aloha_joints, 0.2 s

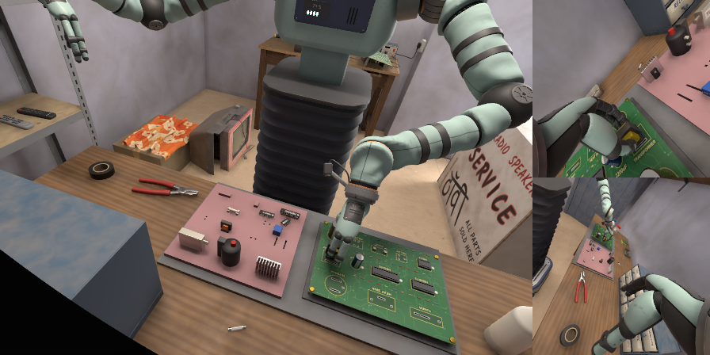R joints 19 58 24 82 136 -136 -9, 400 -500 321, 0 0 -100, 51 86 0, 81, tips 13 -10 103, 18 89 104, 3 90 105. L joints 46 43 -73 93 36 -68 98, 485 158 63, 0 0 -100, -100 0 0, 21, tips 13 -21 104, 21 -55 105, 5 -55 105. Torso joints 343. Camera 888 86 525, -76 -18 -62, -32 94 11
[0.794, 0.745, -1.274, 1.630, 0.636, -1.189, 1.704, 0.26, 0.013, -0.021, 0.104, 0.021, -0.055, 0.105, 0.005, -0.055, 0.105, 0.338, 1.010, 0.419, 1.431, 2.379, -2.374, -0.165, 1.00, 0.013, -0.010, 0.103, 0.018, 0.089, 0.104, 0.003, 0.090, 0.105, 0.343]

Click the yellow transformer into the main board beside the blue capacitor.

[0.798, 0.736, -1.285, 1.612, 0.628, -1.183, 1.707, 0.08, 0.014, -0.034, 0.101, 0.020, -0.049, 0.103, 0.005, -0.049, 0.103, 0.338, 1.010, 0.419, 1.431, 2.380, -2.374, -0.165, 1.00, 0.013, -0.010, 0.103, 0.018, 0.089, 0.104, 0.003, 0.090, 0.105, 0.343]
